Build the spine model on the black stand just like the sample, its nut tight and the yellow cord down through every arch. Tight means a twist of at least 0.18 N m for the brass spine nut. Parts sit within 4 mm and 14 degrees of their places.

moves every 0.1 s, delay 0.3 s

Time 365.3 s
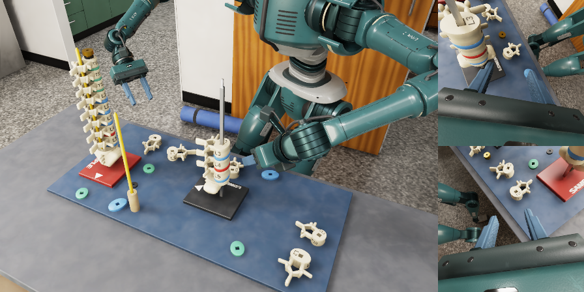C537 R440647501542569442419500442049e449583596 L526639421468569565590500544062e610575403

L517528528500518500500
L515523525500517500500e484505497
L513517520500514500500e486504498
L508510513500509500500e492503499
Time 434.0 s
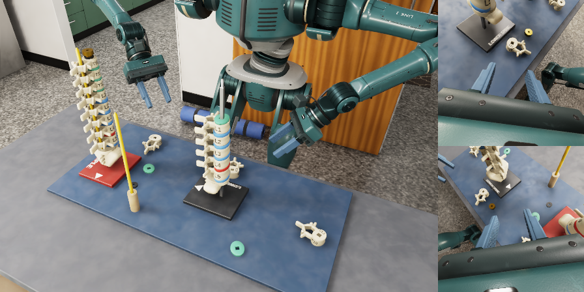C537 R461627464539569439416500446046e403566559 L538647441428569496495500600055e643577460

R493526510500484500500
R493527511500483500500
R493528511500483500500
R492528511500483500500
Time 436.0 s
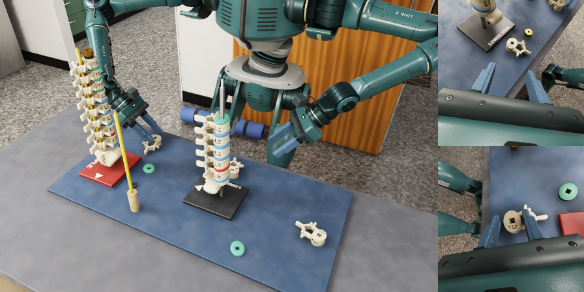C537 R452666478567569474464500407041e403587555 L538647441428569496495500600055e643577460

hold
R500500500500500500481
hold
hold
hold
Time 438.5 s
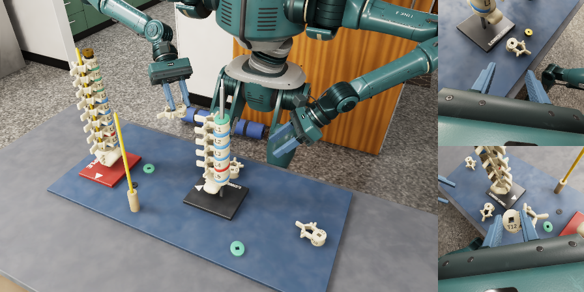C537 R478622454524570432406500466031e407568534 L538647441428569496495500600055e643577459

R522463479500519500500
R521462479500519500500e539471461
R521462479500519500500e542470466
R521461479499519500500e544472471
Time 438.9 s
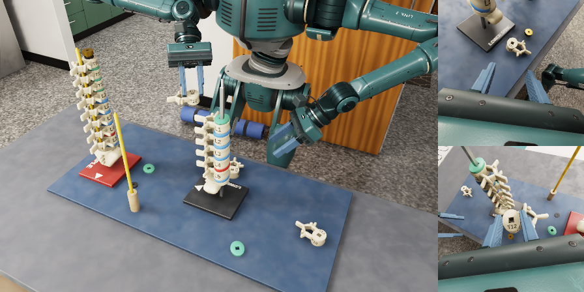C537 R488606445504569428400500494031e419558513 L538647441428569496495500600055e643577460

R522460479499519500500e547473475
R521460479500518500500e549470482
R519465482500516500500e544474488
R515472486499513500500e537482491
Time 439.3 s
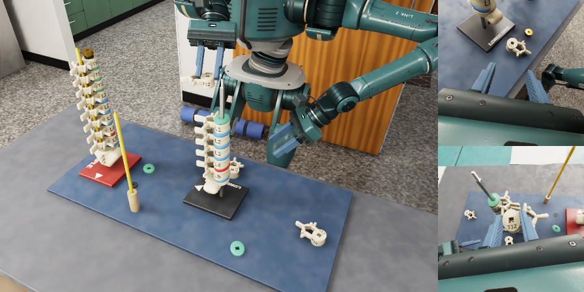C537 R497590436483569430403500523031e439546500 L538647441428569496495500600055e643577460

R509483492499508500500
hold
hold
hold
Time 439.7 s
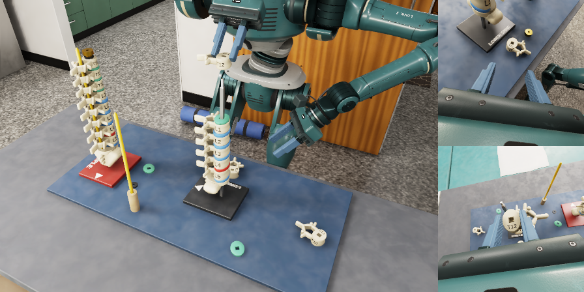C537 R504577429469570435410500543031e453538496 L538647441428569496495500600055e643577460

hold
hold
R497501486
R494502473500499500500
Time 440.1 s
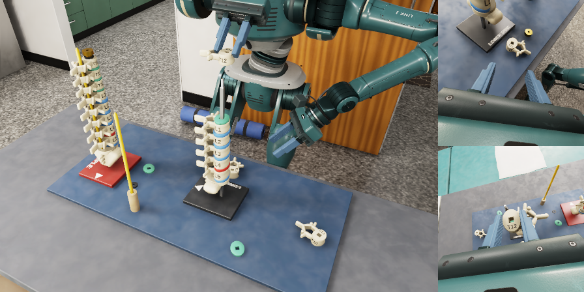C537 R505575428468569435411500545031e455537496 L538647441428569496495500600055e643577459

R494503472
R496504478500499500500
R498506487500499500500
R499509495
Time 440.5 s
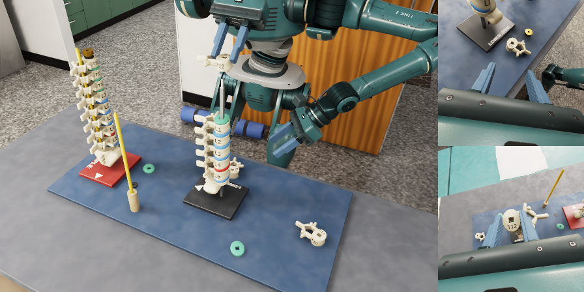C537 R503576421468569436410500544031e455539494 L538647441428569496495500600055e643577459

R500514500
R500518501
R500525500
R500531500
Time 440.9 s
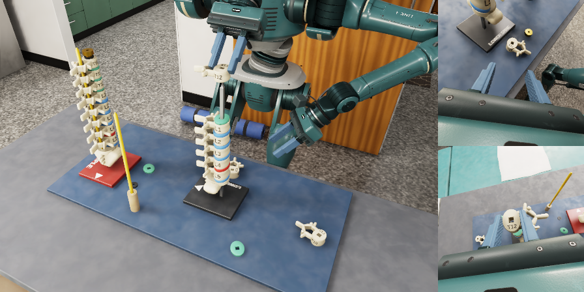C537 R502580416469569435410500543031e456542492 L538647441428569496495500600055e643577459

R499539501
R500540501
R500531501
R500520501
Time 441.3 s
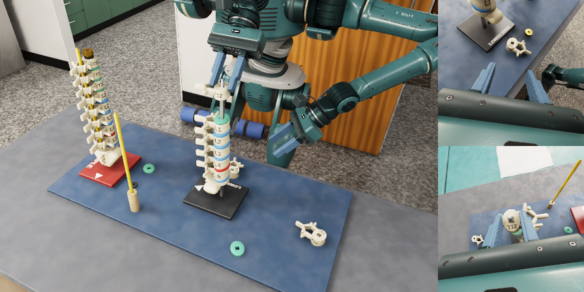C537 R502593416469569435410500543031e455548490 L538647441428569496495500600055e643577459

R500510501
hold
hold
R499501501501500500510 L484500504500499500497
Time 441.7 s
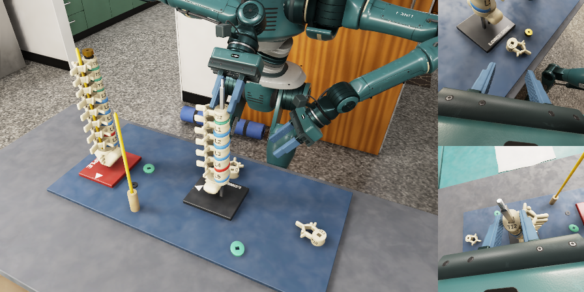C537 R502603416469569435410500543031e455553489 L538647441428569496495500600055e643577459

R500500503500500500508 L467500509
R504490511500500500500 L456500512500498500500
R508479520 L452499512500496500500
R505474527500499500500 L449497511500495501500
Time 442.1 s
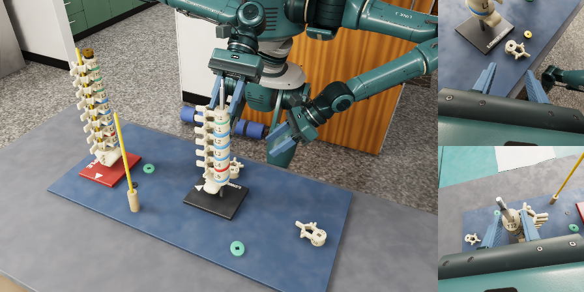C537 R502603417469569435410500543039e455553489 L531647443428569496494500600052e638577453

R496478530500498500500 L449496509500495501500e452521472
R479488529500495500500e469488520 L448497508500495500500e447518474
R464497528500492500496 L448498506500494500500e445518479
R456503527501491500500 L449500504500493500500e445519485
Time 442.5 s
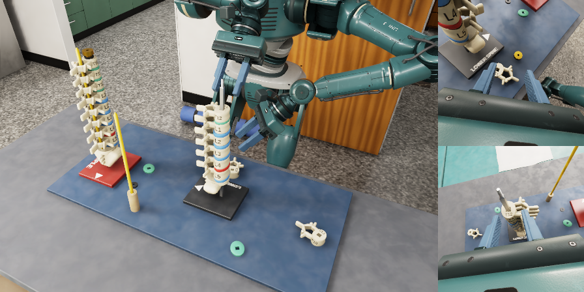C537 R504593427470569434409500542039e451547493 L510646448428569491488500599052e619586440

R455504527501490500500 L449502502500493500500e445518490
R456504527501489500500 L449504500500493500500e445517495
R456504527500489500500 L450506498500493500500e446515500
R457505527500489500500 L451510496500492500500e448515505
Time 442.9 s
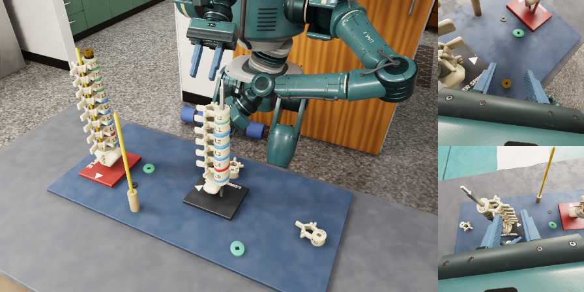C537 R487593439479569431404500529035e429546507 L487646449430570485479500598052e594594433

R458506527501488500500 L451515495500492500500e450515509
R458506529501489500500 L453518494499493500500e453515512
R458507531500490500500 L456520493499494500500e457515515
R460507532500491500500 L463518493500495500500e465512515
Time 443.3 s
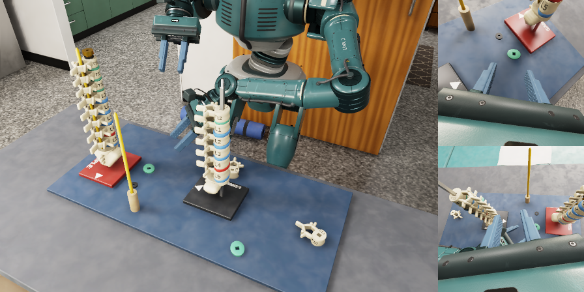C537 R468595451492569429401500512035e410553532 L465650448432570477468500595052e571600434

R462507532501493501500 L472515494500496500500e472509514
R468507530501495501500 L486509496e486505508
R476505524500497500500 L497504498e497502502
R487503514 L501501499e501501500
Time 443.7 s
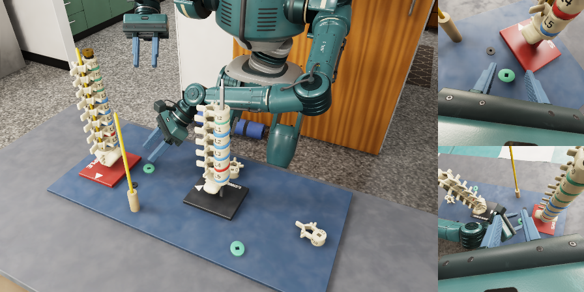C537 R452598464501569428400500499035e403561556 L449657446434570472461500592052e557604439

Le501500500
hold
hold
L503508498500497500500
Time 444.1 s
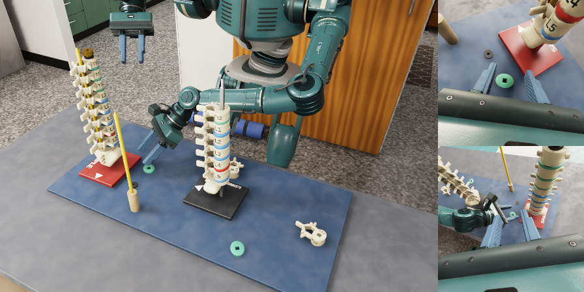C537 R444599472503569428400500495035e404568577 L447659445434570471460500592052e554606442

L506515497500495500500
L504519498
L502519499
L500515500
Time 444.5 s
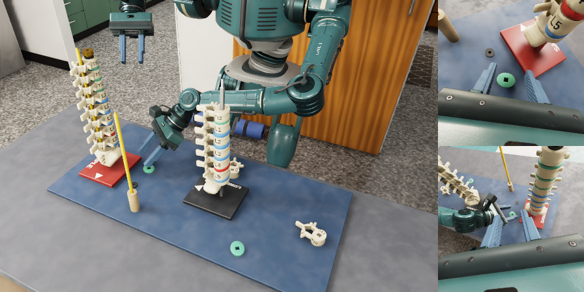C537 R444600472503569428400500495035e404568576 L448661445435570470458500591052e554607442

L500510500
hold
L500502500
hold
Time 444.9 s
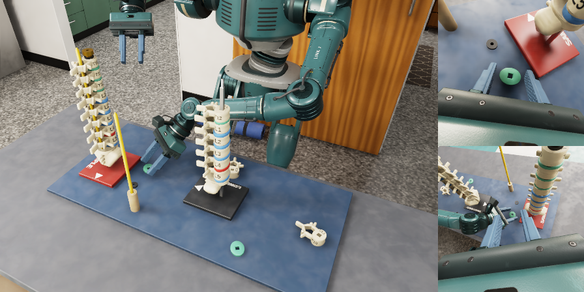C537 R444599472503569428400500496035e404568576 L449669444436570468456500590052e554612445

hold
L501501500500500500477
hold
hold
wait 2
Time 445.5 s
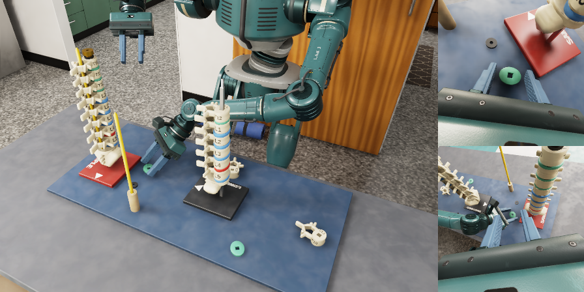C537 R444599472503569428400500496035e404568576 L449669444435569468456500590047e555612445

hold
L500499500
L500487500e500491494
L503473500e503484489
L516466501e515482485
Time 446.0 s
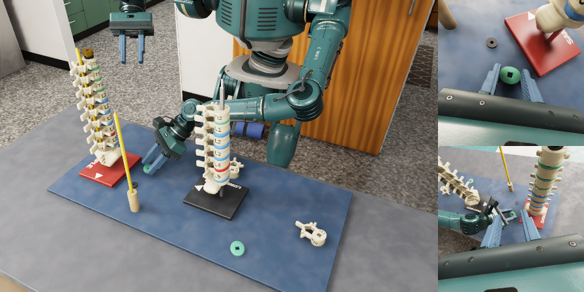C537 R444599472503569428400500496035e404568576 L449669444435569468456500590038e555612445

L529466502500501500500e527483483
L536467503500502500500e534481482
L539468503500503500500
L540469503500504500500
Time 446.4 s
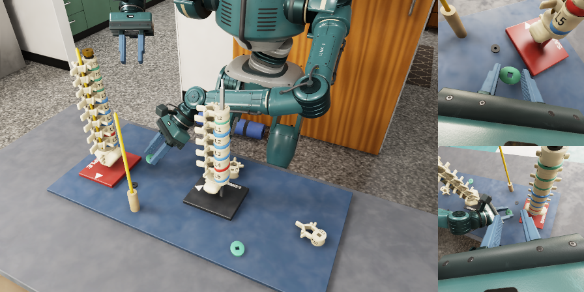C537 R444599472503569428400500496035e404568576 L456656445435569469457500590038e561605439

L540469502501504500500
L540469501500504500500
L539469501500505500500
L539468500500506499500e544471497
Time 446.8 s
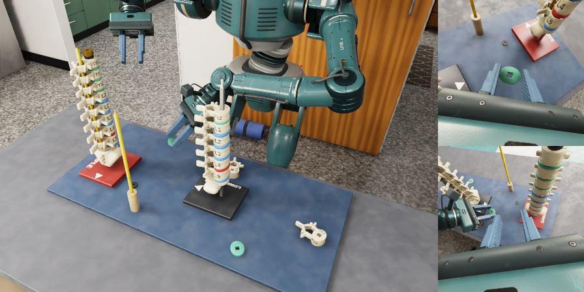C537 R444599472503569428400500496035e404568576 L471644446434569472461500592038e573599434

L539468499500507499500e546468501
L539467497500508500500
L538466494500510500500
L536466491500511499500
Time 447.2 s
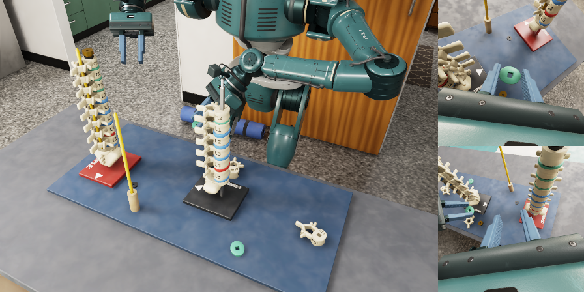C537 R444599472503569428400500496035e404568576 L490628447432570478469501595038e597585432

L533464489500512499500
L529463485500514500500
L525462480501515500500
L519462476501517500500
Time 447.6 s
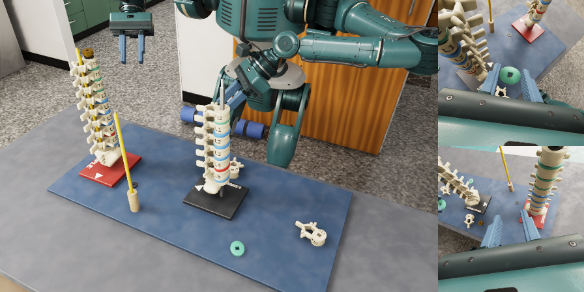C537 R444599472503569428400500496035e404568576 L506613444430570489485501599038e619574439

L512462473500518501500
L505463469500518501500
L499465467500518500500
L493467466500518500500
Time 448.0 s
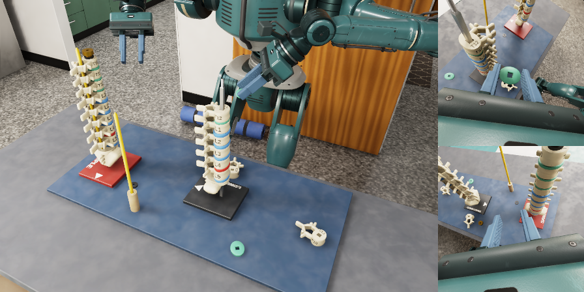C537 R444599472503569428400500496035e404568576 L515597434429570507509500600038e627570444

L489470467500517500500
L488476471500514500500
L489482477499510500500
L493490487499505500500
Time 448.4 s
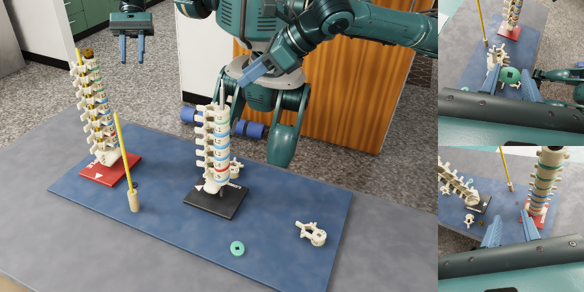C537 R444599472503569428400500496035e404568576 L513583422432569524533499594038e618568438

hold
L500500499
hold
L498501500
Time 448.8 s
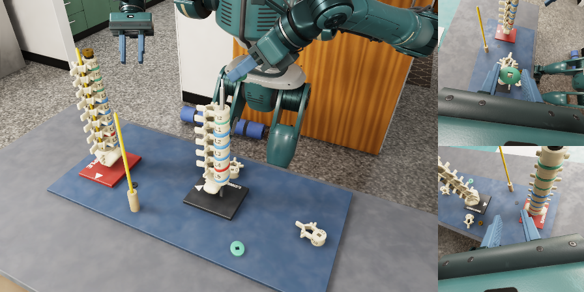C537 R444599472503569428400500496035e404568576 L510577414436570532545500589038e604565433

L490501505e495495499
L482501511
L481501511
L485503508
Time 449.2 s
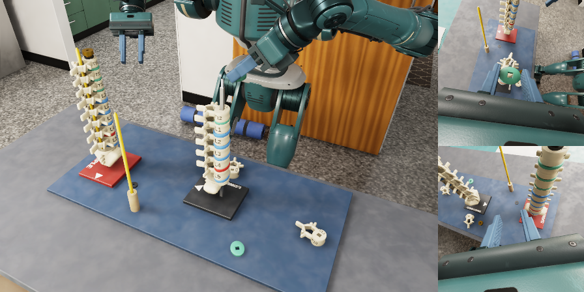C537 R444600472503569428400500496035e404568576 L508577414436570532545500589038e603565433

L492506504
L498509501
L500513500
L500516500
